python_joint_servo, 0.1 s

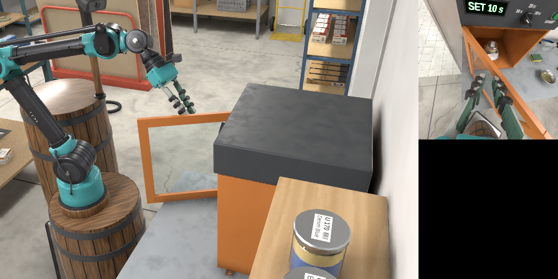R joints -57 -25 79 -25 53 38, 531 294 1234, 61 33 -72, 47 -88 0, 20. Camera 1554 -139 1860, -75 37 -55, 45 89 -1
arm.servo_j([-0.993, -0.436, 1.381, -0.438, 0.916, 0.661])
arm.gripper.move(0.020)

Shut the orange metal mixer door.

arm.servo_j([-0.848, -0.420, 1.415, -0.361, 0.809, 0.501])
